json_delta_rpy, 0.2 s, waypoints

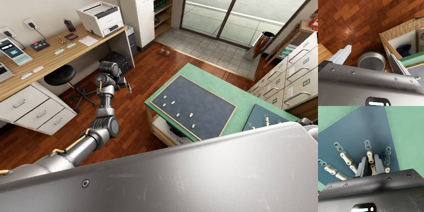R 133 -824 29, 0 0 -100, -90 -44 0, 22. L 614 154 70, 0 0 -100, 0 -100 0, 110. Base. Camera 116 -14 662, 50 -10 -86, -20 -98 0

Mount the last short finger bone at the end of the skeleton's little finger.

{"right": {"position": {"x": 0.3, "y": 0.7, "z": 3.7}, "grip": 0.27}, "left": {"position": {"x": 0.2, "y": 0.2, "z": 0.0}}}
